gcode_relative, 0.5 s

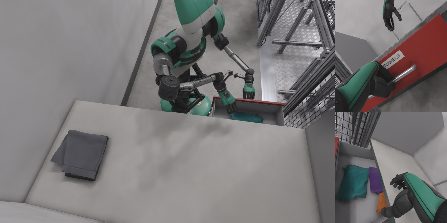R 475 -88 917, 10 -1 -99, 99 -11 10, 70, tips 15 4 125, 21 89 125, 4 89 126, -13 89 121, -28 92 108. L 488 153 720, 36 -53 -77, -44 63 -64, 0, tips 16 -40 123, 19 -50 123, 4 -48 122, -12 -50 121, -28 -55 110. Base. Camera 709 -722 1950, -40 29 -87, 68 72 -8

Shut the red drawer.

T1 G91 G1 X0.0 Y0.0 Z0.0 A0.0 B0.0 C0.0 S69.9
T2 G91 G1 X18.5 Y-24.9 Z0.9 A0.0 B0.0 C0.0 S0.1
